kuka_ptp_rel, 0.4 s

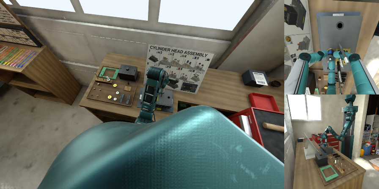R joints 55 20 116 -16 -98 -163, 301 -363 973, 0 -1 -100, -19 98 -1, 21, tips 0 -20 151, 13 7 151, -18 11 151. Torso joints 714. Base. Head -39 61. Camera 80 -42 1590, 37 -30 -88, -63 -77 0

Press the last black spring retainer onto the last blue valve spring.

PTP_REL {A1 -0.32, A2 1.87, A3 0.68, A4 -0.44, A5 -2.98, A6 -0.72}
GRIP(20.0)
SET_thumb({thumb_x 0.0, thumb_y 1.2, thumb_z 0.1})
